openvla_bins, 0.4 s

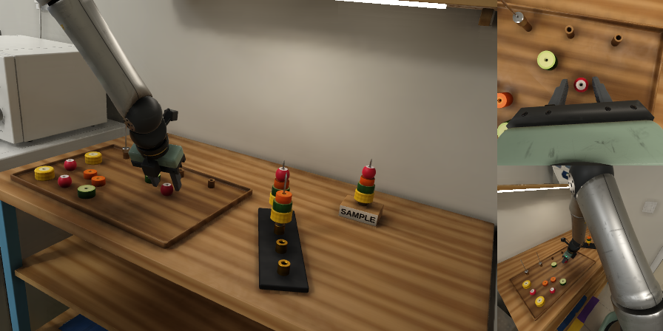R -196 41 1010, 6 64 76, 96 17 -22, 47. Base. Camera 454, 8 -93 -36

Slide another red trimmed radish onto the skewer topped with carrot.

127 136 131 128 128 128 0 128 128 128
